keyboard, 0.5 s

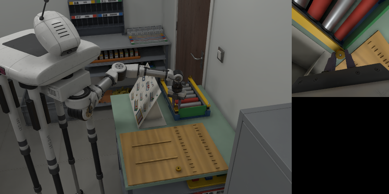R 181 1059 1531, 0 100 0, 92 0 -40, 27. Base. Camera 1169, -1 54 84, 100 2 0

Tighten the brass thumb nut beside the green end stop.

> d1 s1 e57 x10
